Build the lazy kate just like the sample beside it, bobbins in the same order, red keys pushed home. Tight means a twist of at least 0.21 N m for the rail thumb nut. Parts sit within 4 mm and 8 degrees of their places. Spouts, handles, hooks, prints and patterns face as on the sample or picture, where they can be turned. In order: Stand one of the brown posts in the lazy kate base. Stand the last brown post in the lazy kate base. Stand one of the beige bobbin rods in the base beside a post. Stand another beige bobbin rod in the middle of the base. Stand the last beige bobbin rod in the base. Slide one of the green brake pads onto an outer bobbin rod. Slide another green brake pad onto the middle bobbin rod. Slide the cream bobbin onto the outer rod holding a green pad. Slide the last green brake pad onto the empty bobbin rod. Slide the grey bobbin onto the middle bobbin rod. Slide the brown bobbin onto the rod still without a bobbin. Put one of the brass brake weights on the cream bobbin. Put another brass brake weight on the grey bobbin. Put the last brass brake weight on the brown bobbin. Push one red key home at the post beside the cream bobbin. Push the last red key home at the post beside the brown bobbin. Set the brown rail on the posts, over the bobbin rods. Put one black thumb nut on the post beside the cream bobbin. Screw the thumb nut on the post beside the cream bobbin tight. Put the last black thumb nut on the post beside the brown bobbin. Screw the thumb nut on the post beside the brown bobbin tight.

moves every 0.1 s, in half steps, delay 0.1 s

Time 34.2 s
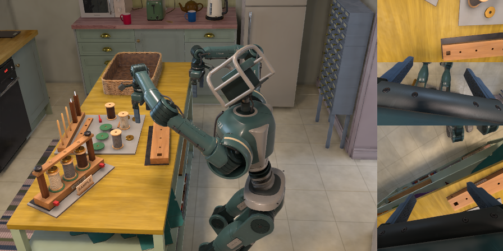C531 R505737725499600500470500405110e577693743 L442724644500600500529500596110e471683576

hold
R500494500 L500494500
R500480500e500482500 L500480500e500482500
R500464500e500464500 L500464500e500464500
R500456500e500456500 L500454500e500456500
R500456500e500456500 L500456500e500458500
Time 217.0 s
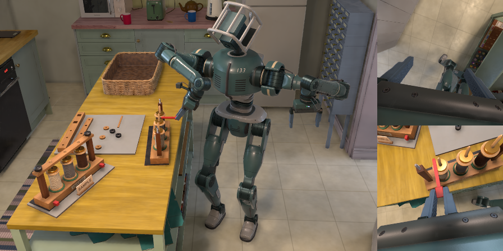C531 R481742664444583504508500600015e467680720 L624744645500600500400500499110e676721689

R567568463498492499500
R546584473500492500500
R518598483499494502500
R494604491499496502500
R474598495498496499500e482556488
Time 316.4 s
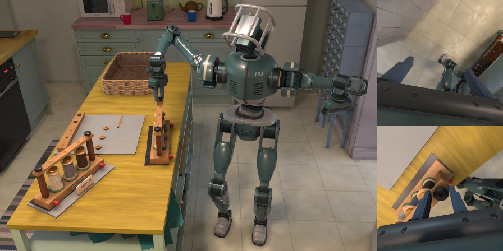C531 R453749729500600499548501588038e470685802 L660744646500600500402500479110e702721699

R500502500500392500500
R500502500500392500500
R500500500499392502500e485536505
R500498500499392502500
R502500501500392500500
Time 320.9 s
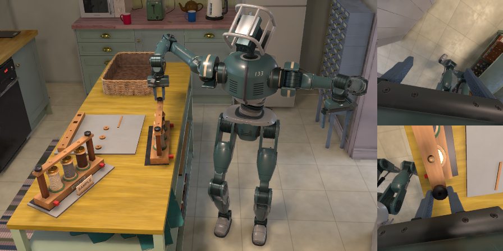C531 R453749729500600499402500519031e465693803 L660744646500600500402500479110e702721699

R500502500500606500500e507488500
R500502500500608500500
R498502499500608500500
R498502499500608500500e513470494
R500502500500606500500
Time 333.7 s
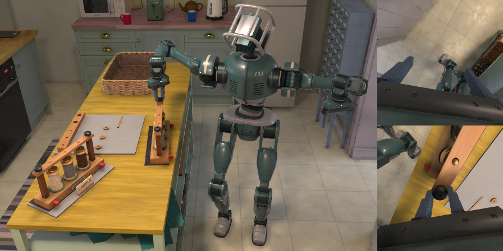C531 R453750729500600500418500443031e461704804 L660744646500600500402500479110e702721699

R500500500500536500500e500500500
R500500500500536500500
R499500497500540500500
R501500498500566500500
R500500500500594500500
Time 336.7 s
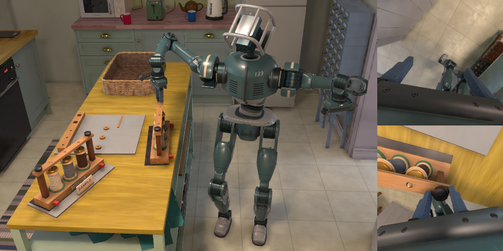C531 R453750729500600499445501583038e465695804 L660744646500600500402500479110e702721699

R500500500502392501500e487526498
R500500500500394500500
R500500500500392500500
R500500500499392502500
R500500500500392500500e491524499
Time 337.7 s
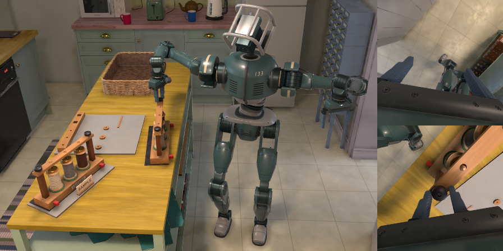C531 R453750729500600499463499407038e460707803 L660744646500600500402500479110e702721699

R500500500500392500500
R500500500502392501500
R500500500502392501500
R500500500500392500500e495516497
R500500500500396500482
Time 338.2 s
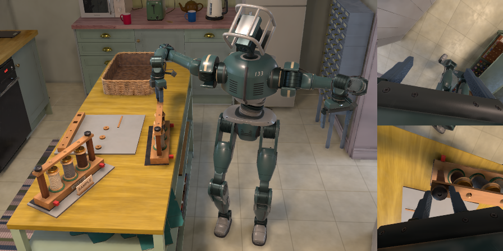C531 R453750729499600500553500415038e459710803 L660744646500600500402500479110e702721699

R500500500500420500500
R500500500500450500500
R499500502500474500500
hold
hold
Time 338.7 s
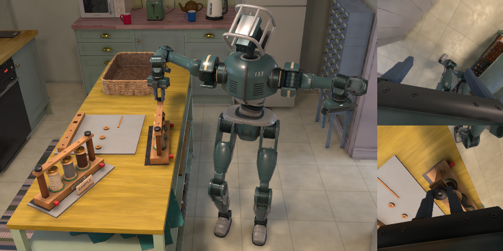C531 R453750729500600499593500464029e459713802 L660744646500600500402500479110e702721699

R500500500500546500500e500498500
R500500500500592500500
R500500500500608500500
R500500500500608500500e503488502
R500500500500608500500
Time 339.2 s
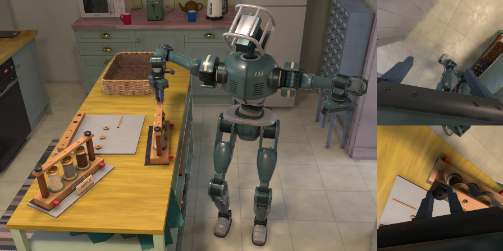C531 R453750729499600499560500420029e459711803 L660744646500600500402500479110e702721699

R500500500500608500500
R500500500500608500500e503490502
R500500500500610500500
R500500500500608500500
R500500500500608500500
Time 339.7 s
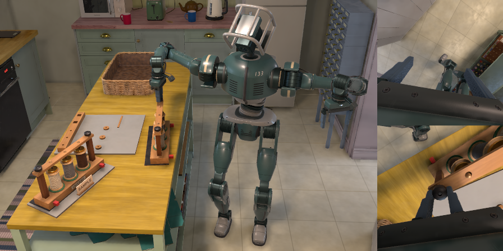C531 R453750729500600500461500408029e460707803 L660744646500600500402500479110e702721699

R500500500500608500500e505488503
R500500500500608500500
R500500500500608500500
R501500498500608500500
R501500498500610500500e508482503
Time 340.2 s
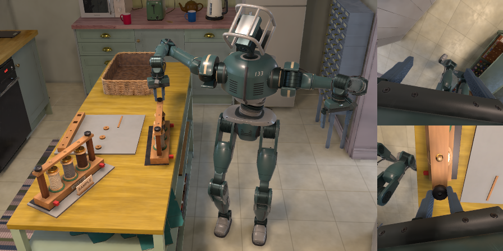C531 R453750729500600500400500497029e462701804 L660744646500600500402500479110e702721699

R498500499500608500500
R498500499500608500500
R500500500499608502500e511480502
R500500500499610502500
R498500499500608500500
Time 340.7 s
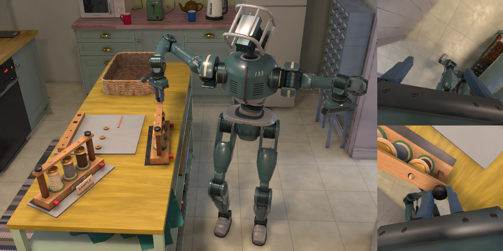C531 R453750729500600500438501579029e464696804 L660744646500600500402500479110e702721699

R498500499500608500500
R500500500500608500500e514472497
R500500500500608500500
R500500500500608500500
R500500500500608500500e516468494
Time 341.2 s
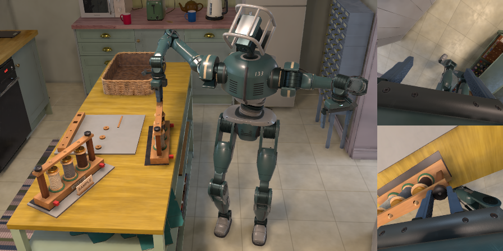C531 R453750729500600499546501589029e469686802 L660744646500600500402500479110e702721699

R499500502500604500510
R499500502500580500500
R499500502500550500500
R500500500500510500500
R501500498500478500500
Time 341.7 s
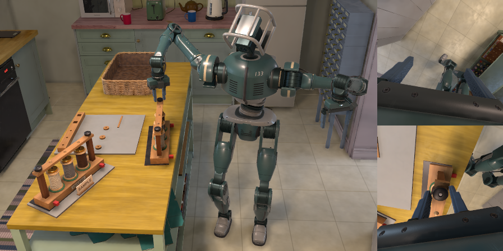C531 R453750729500600499593501538039e472680801 L660744646500600500402500479110e702721699

R500502500500466500500
R500502500500464500500
R500500500500464500500e492518509
R500500500500458500500
R500500500500434500500
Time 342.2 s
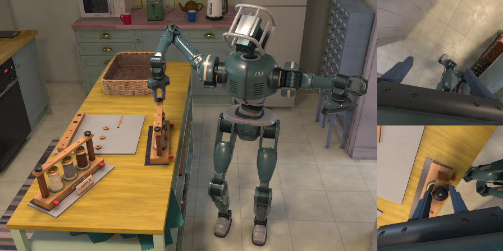C531 R453750729500600499576501565039e469684802 L660744646500600500402500479110e702721699

R500500500499408502500
R500500500499396502500
R500500500500394500500e484538506
R500500500500394500500
R500500500500394500500
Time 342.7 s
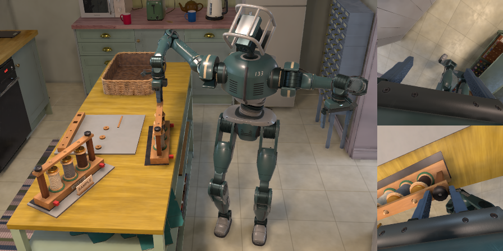C531 R453750729500600499506501600039e467691804 L660744646500600500402500479110e702721699

R500500500500392500500
R500500500500392500500
R500500500500394500500
R500500500499398502481e490526501
R500500500499422502500
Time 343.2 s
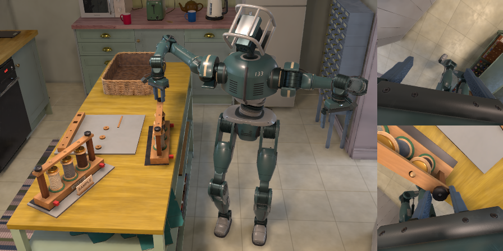C531 R453750729500600499418501557039e464698804 L660744646500600500402500479110e702721699

R500500500500450500500
R500500500500474500500
hold
hold
hold
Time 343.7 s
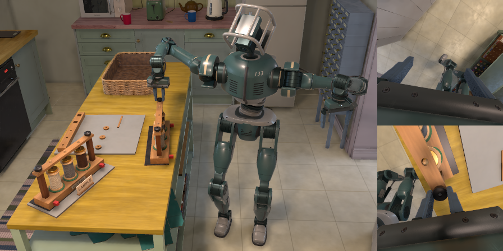C531 R453750729500600499402500517029e463701804 L660744646500600500402500479110e702721699

hold
R500500500500540500500
R500500500500580500500
R500500500500594500500e507484500
R500500500500480500500
hold
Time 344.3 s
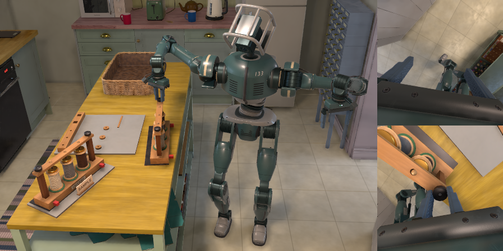C531 R453750729500600499411500546029e463699804 L660744646500600500402500479110e702721699

hold
hold
hold
R500500500500508500500
R500500500500516500500
R500500500500514500500
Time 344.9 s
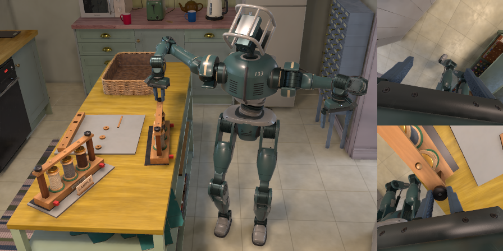C531 R453750729500600499409500541029e463699804 L660744646500600500402500479110e702721699

R500500500500508500500
hold
hold
R500500500500504500515
hold
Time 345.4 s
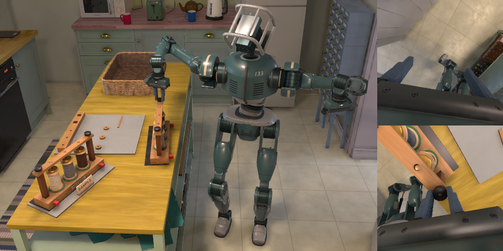C531 R453750729500600499411500545031e463699804 L660744646500600500402500479110e702721699

hold
hold
R500490500
R500472500
R499464494
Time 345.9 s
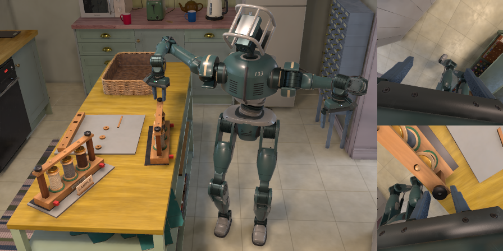C531 R453747729500600499411500546044e463699804 L660744646500600500402500479110e702721699

R497468483
R492470466500500500516
R488466446
R485464435e448502430
R483464431e456492425
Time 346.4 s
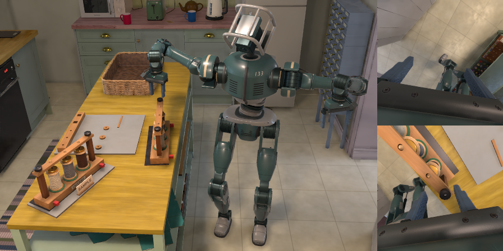C531 R451738720500600499411500546060e456700796 L660744646500600500402500479110e702721699

R486470441e465496434
R489480455e478492450
R494490470e491488470
R497498486
hold
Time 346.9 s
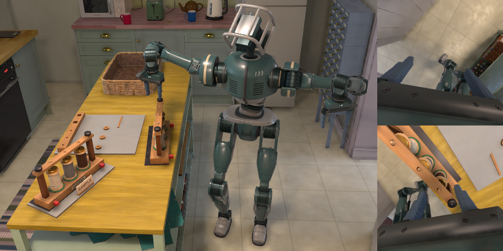C531 R448733707500600499411500546060e448698780 L660744646500600500402500479110e702721699

hold
hold
hold
hold
hold
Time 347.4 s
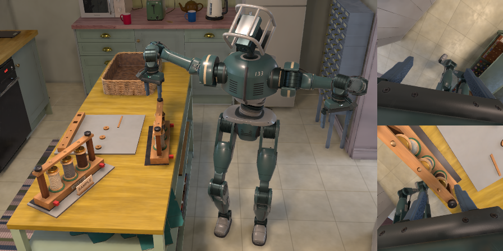C531 R448733707500600499411500546060e448698780 L660744646500600500402500479110e702721699

hold
hold
hold
hold
hold
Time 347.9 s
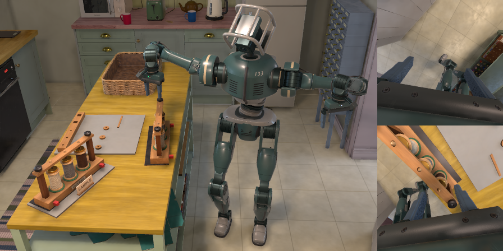C531 R448733707500600499411500546060e448698780 L660744646500600500402500479110e702721699

done
